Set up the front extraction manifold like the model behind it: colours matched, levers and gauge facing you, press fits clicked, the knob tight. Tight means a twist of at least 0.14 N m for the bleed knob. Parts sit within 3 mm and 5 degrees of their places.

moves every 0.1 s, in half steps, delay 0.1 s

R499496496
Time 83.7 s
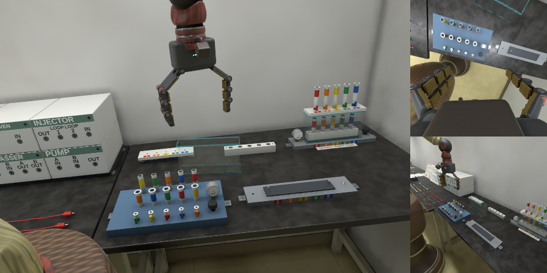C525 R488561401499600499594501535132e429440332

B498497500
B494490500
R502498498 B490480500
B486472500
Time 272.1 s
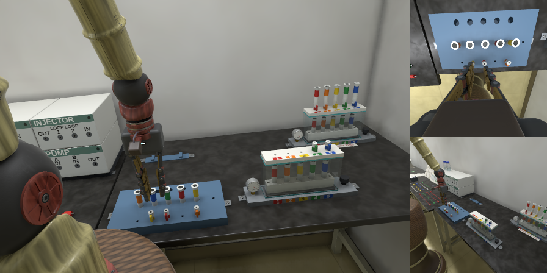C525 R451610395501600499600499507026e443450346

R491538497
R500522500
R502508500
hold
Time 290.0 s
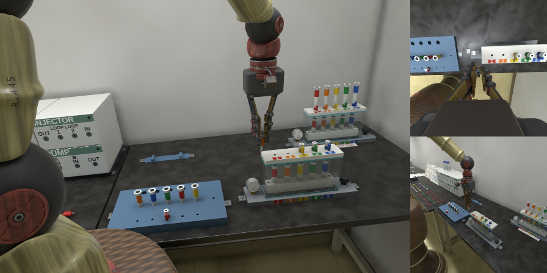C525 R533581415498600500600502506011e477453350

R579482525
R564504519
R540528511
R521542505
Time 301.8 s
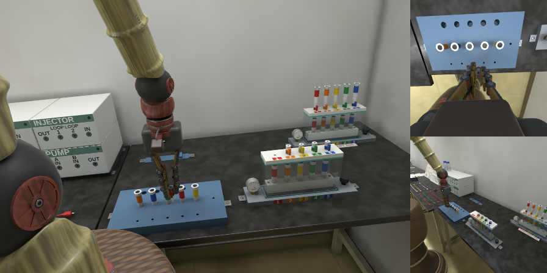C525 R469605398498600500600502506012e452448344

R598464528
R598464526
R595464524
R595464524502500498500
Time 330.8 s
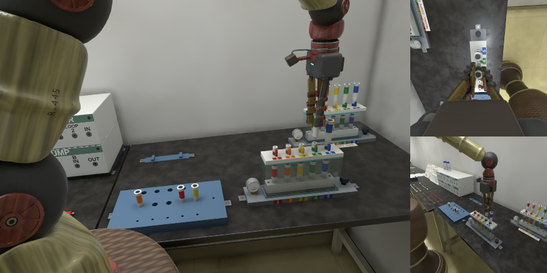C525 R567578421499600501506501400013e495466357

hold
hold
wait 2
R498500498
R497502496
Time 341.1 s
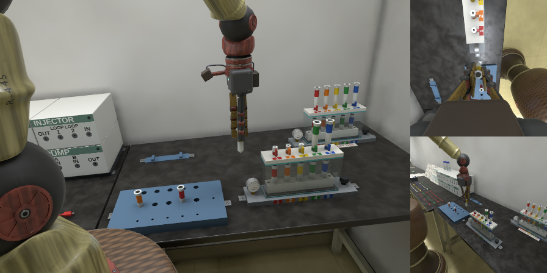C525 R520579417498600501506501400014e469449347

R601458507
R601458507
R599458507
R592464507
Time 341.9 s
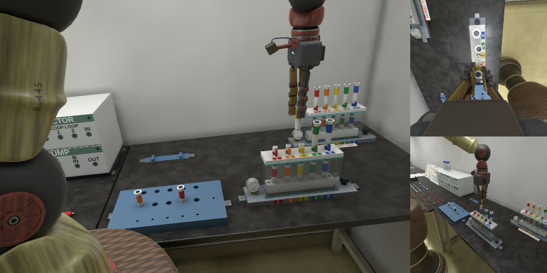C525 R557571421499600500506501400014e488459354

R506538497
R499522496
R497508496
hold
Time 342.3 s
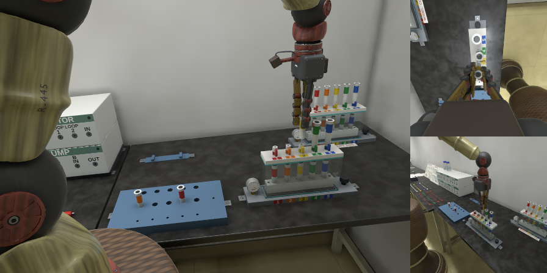C525 R558578421500600501506501400014e489461355

hold
hold
hold
R500496498
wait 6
R497500496
R499502496502500502500
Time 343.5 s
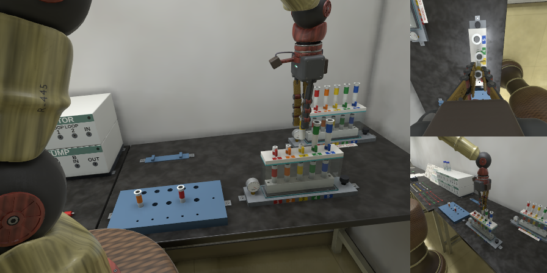C525 R558578421500600501506501400014e489461355

R499504496
R500506498
R498508498
R498506498
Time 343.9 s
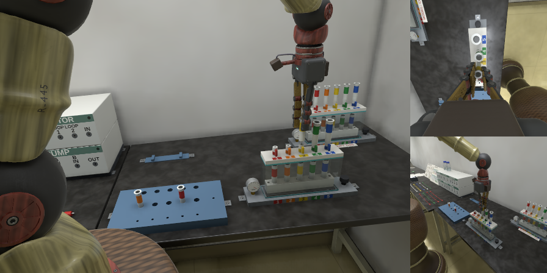C525 R558580421499600502506502400014e490462355

R499506496
R497506496
R497510496
R497512496
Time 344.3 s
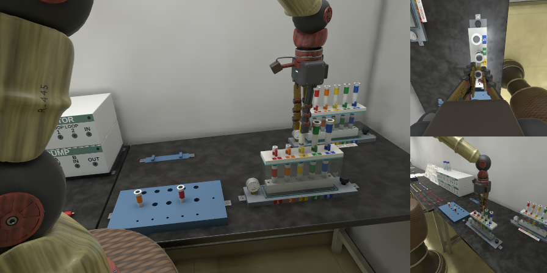C525 R558581421500600502506502400014e490462356

R499516496
R499518496
R497520496
R497516496
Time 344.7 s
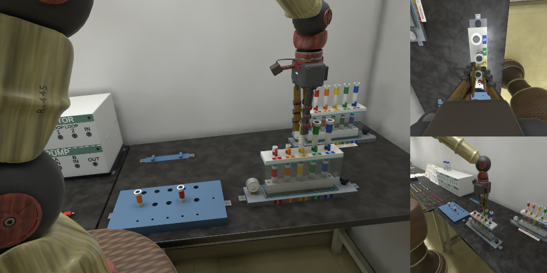C525 R558583421499600502506502400014e491463356

R497518496
hold
R500498498
hold
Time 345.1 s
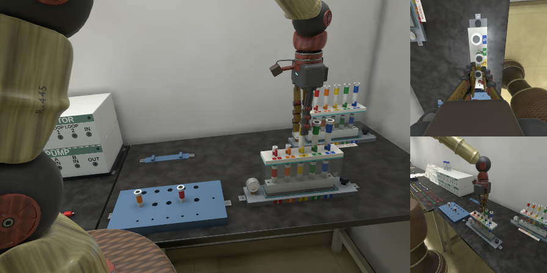C525 R558583421499600502506502400014e491463356

hold
hold
hold
hold
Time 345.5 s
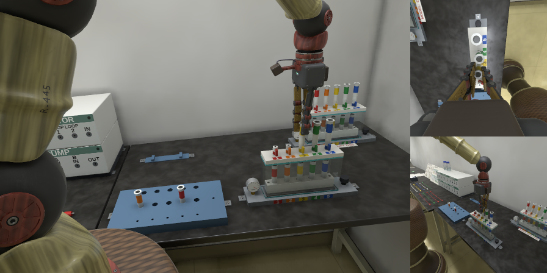C525 R558582421499600502506502400014e491463356

R495498495
R495498495500500500521
hold
hold
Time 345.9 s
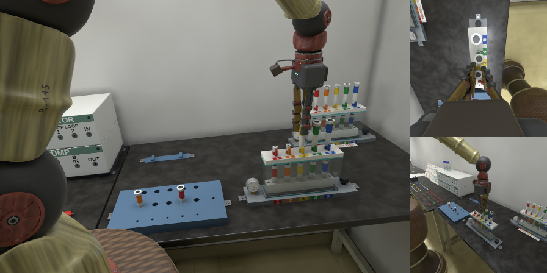C525 R558582421500600502506502400014e490463356

hold
hold
hold
hold
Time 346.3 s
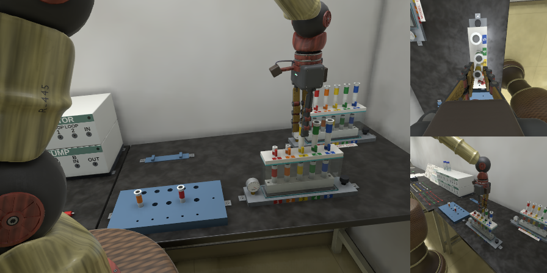C525 R558583421500600502506502400031e490463356

hold
hold
hold
R500480498
R499460496
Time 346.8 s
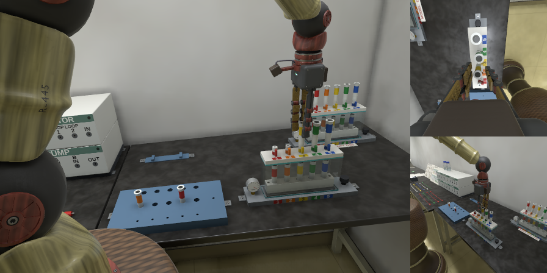C525 R558582421499600502506502400035e490462356

R495438497
R489432494
R471446495
R450470494
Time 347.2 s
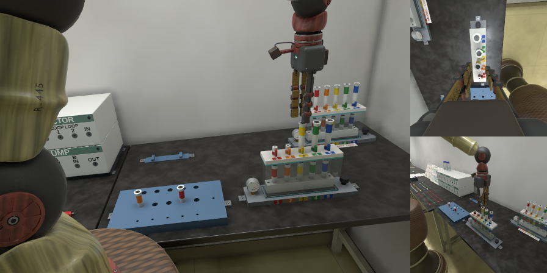C525 R555569420500600502506502400035e486457352

R424500493
R407518490
R396528487
R396528487
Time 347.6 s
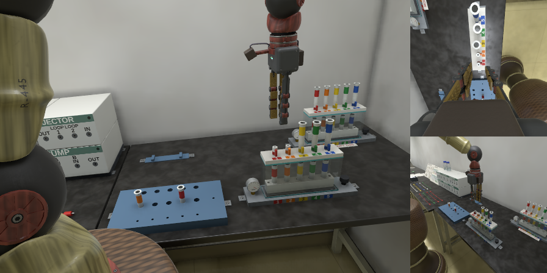C525 R536573419500600502506502400035e475451349

R396530487498500502500
R394528488
R395528490
R395528490
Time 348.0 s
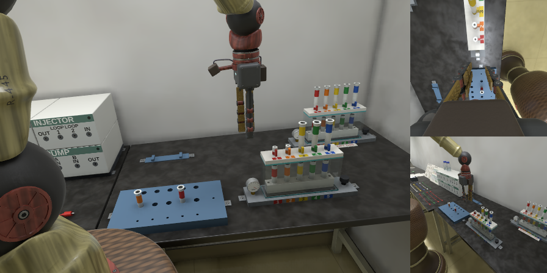C525 R514580417500600501506501400035e465448346

R394528488
R394528488
R395528490500498502500
R395530490
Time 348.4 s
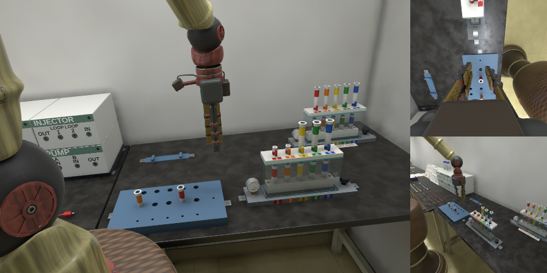C525 R491587414500600501506501400035e456446344

R394530488
R394528488
R394528488
R395528490
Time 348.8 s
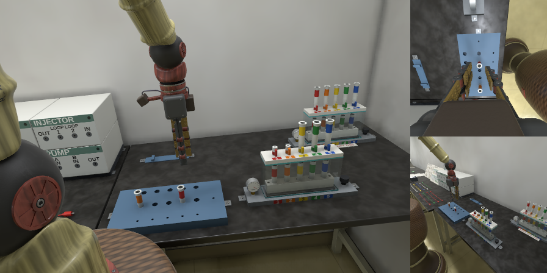C525 R468593412501600501507501400035e448446344

R395530490
R397528489498500502500
R403528490
R413530490
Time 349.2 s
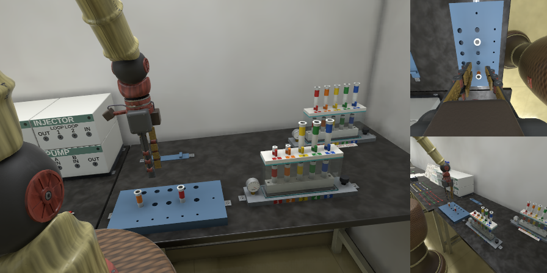C525 R446601410501600500507499400035e441448347

R440536494
R467542496
R487536498
R498522500
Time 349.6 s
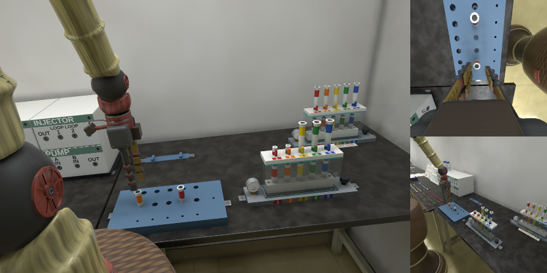C525 R437609409501600499507499400035e437452352

R500508498
R500500498
hold
hold
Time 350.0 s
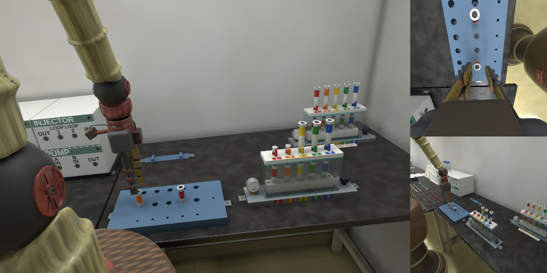C525 R437610409500600500507500400035e437452353

hold
hold
R502498498
hold
R502498498
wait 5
R502510502502500500500
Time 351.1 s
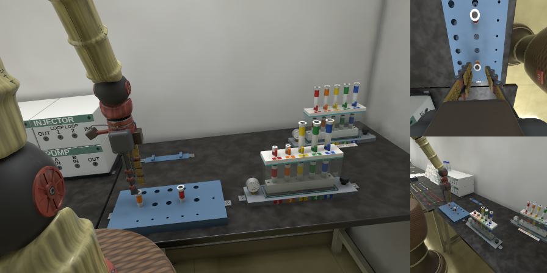C525 R437611409500600500507500400035e437452353

R503524506502502500500
R501538504
R500540502
R500534498
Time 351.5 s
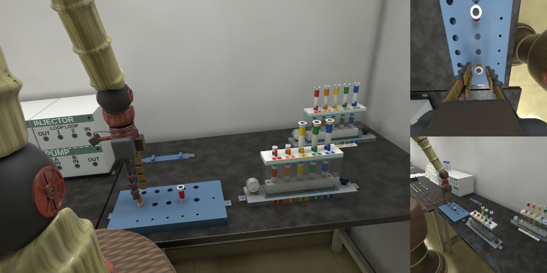C525 R438618410500600500506500400035e438457360

R501520496
R500506498
R500500498
R500498498
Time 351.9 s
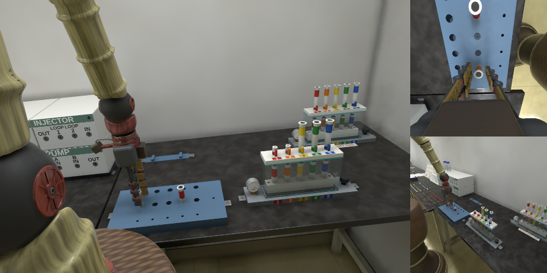C525 R438622410500600500506500400035e438459362

R500498498500500500472
hold
hold
hold
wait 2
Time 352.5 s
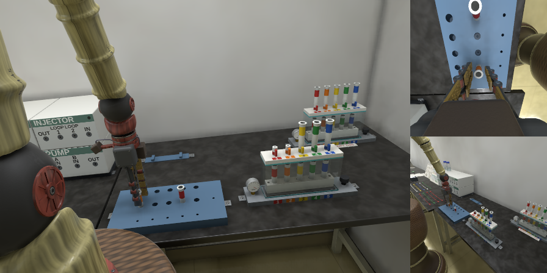C525 R438622410500600500506500400027e438459362

hold
hold
hold
hold
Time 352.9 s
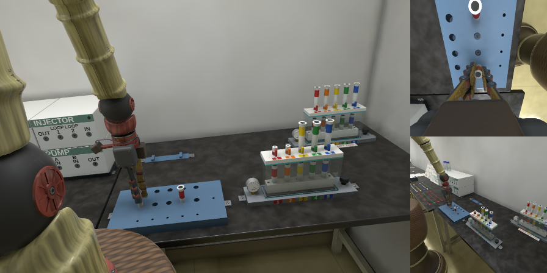C525 R438622410500600500506500400014e438459362

hold
hold
R502480498
R502460498
R508434499
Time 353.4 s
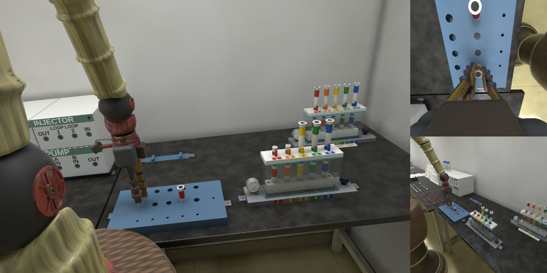C525 R438619410500600501506501400014e438457359

R518416497
R545420500
R572436504
R592452507
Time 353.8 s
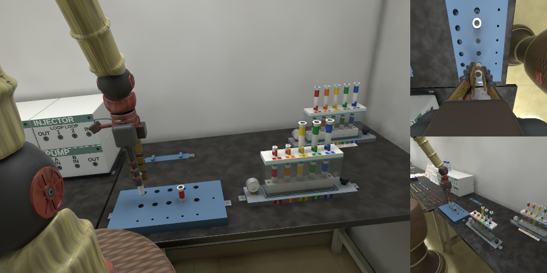C525 R444604410500600501506501400014e441449348

R603460507
R607464506
R605466506
R604466505
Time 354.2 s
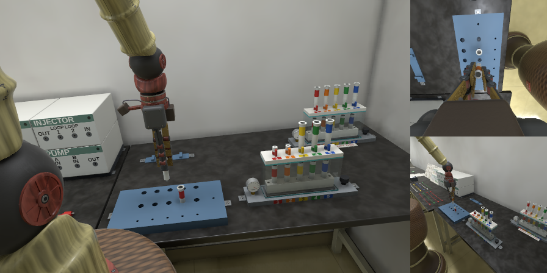C525 R466595413499600501506501400014e449447345

R605464506
R605464506
R605464506
R604464505
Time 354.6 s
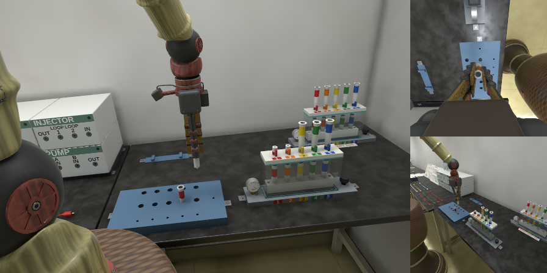C525 R488588415499600501506501400014e457447345

R604464505
R604464505
R605464506
R603464507
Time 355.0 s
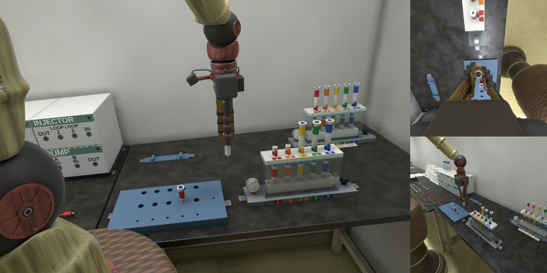C525 R511581417499600501506501400014e466449347

R602464505
R600466505
R598466506
R588474503
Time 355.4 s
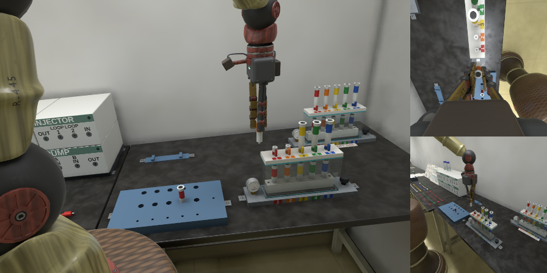C525 R533574419499600501506501400014e476452350

R573484502
R549508502
R531524501
R512530498
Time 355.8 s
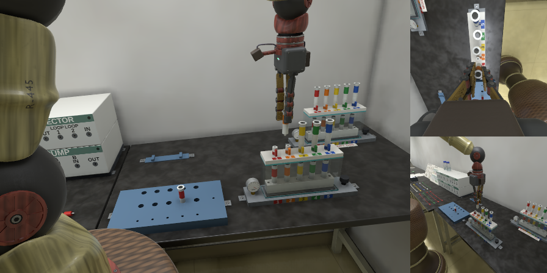C525 R547574420499600500506500400014e483457353

R504518497
R497508496
hold
hold
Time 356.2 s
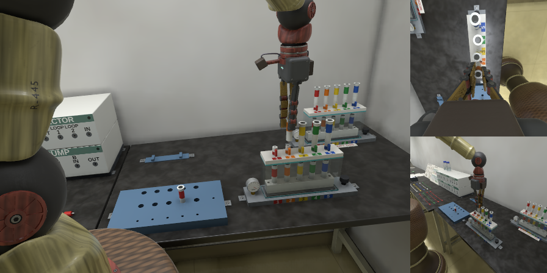C525 R548578420499600500506501400014e484458353

R500496498
hold
hold
hold
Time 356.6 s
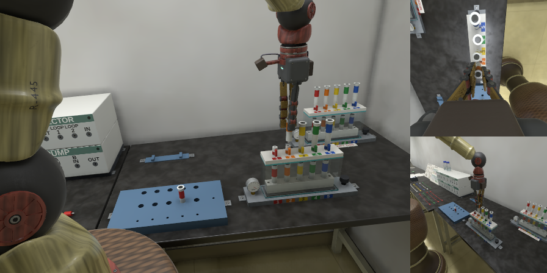C525 R548578420499600501506501400013e484458353

hold
hold
hold
R497496496
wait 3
R498498498
R498502498502500500500
R498504498
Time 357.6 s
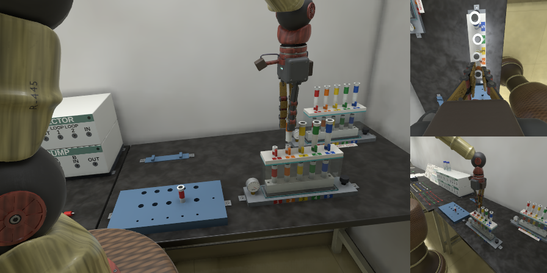C525 R548578420499600501506501400013e484458353

R498506498
R498508498
R497508496
R499508496
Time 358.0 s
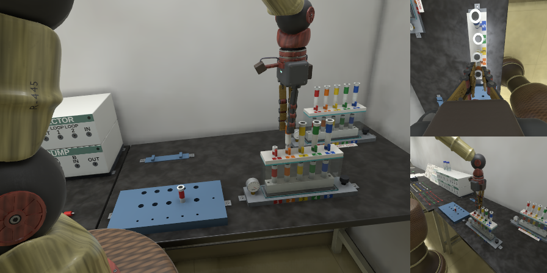C525 R548580420500600501506501400014e484458354

R497510496
R497512496
R497516496
R497520496500500500500
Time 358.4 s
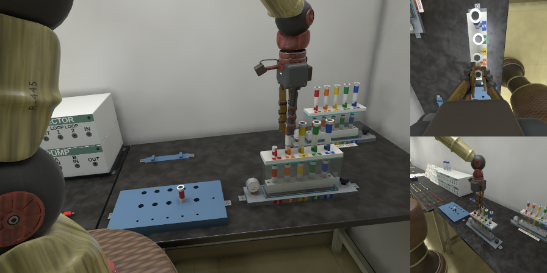C525 R548581420500600502506502400013e485459354

R497522496
R500496498
R499496496
hold
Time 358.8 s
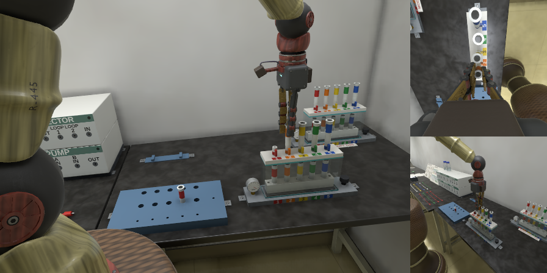C525 R548582420500600501506501400014e485459355

R497498496
hold
hold
R497498496
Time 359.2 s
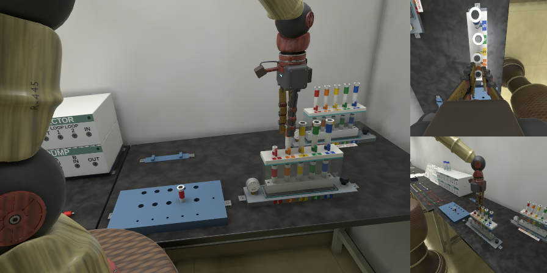C525 R548582420500600502506502400014e485459354

hold
R499498496500500500521
hold
hold
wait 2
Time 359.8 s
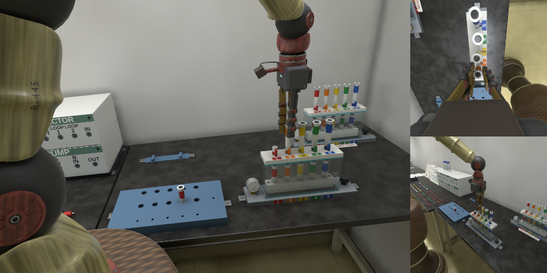C525 R548583420500600502506502400027e485459354

R497494496
hold
hold
hold
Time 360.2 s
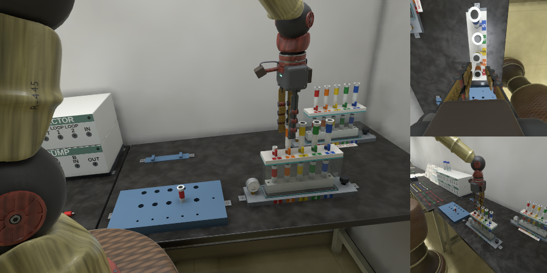C525 R548582420500600502506502400035e485459354

R500482498
R500462498
R495438497
R489426494
